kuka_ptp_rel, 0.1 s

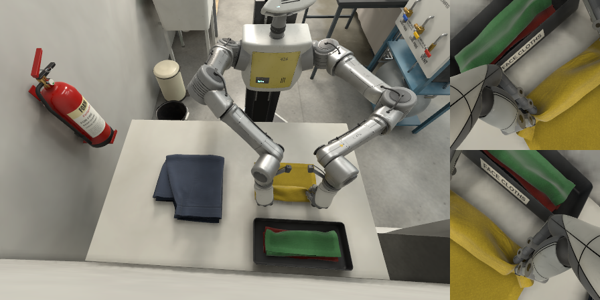R joints 111 34 -113 83 113 -54 57, 697 -46 42, -45 1 -89, 89 8 -45, 0, tips 17 40 135, 27 54 136, 5 54 136, -11 52 131. L joints 88 49 -81 89 91 -74 53, 698 146 43, -45 0 -89, -88 13 45, 0, tips 16 -38 135, 27 -52 135, 7 -55 136, -11 -51 132. Torso joints 554. Base. Camera 984 -165 919, -48 -6 -87, -5 100 -4

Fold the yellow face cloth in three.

R: PTP_REL {A1 -0.20, A2 -0.18, A3 0.24, A4 -0.43, A5 0.42, A6 -0.68, A7 -0.39}
L: PTP_REL {A1 -0.09, A2 0.14, A3 -0.03, A4 0.37, A5 -0.11, A6 0.07, A7 0.23}
